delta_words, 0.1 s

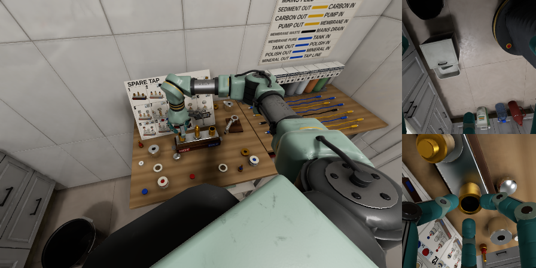R -91 537 461, 0 100 0, -65 0 -76, 30, tips 0 -23 147, 20 11 146, -20 11 147. L -494 314 -8, 0 100 0, 85 0 53, 142, tips 0 82 147, 71 -41 147, -71 -41 147. Base. Head -32 50. Camera 652, 0 77 64, 100 0 0

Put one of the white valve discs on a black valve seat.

R left 33 up 8 near 18 ccw 7 open 3t500498500i501501500m500500500 L right 0 tipaway 0 B500500500
